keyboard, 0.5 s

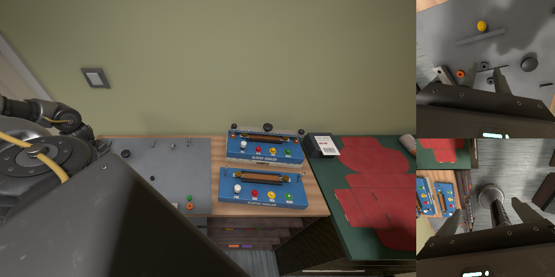R 428 230 -16, 0 100 0, 23 0 -97, 110. L -442 662 415, 0 100 0, 46 0 89, 36. Head 40 49. Camera 1595, 0 75 66, 100 0 0

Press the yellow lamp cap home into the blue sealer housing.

L> a68 f14 w11 q18
